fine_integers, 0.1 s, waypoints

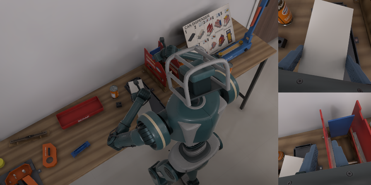R 533 -163 249, 66 0 -75, 0 -100 0, 32. L 441 35 89, 53 -18 -83, -34 -94 -1, 89. Base. Camera -443 569 1582, 50 -30 -82, -56 -83 -4
53297,-16310,24899,-29384,-50,-11006,3219,44090,3506,8876,28802,-5054,8762,8940,0,0,0

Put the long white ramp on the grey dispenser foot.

53282,-16447,24983,-29314,-178,-10975,3219,45079,1684,8977,29520,-2852,8971,7995,11,5,-1
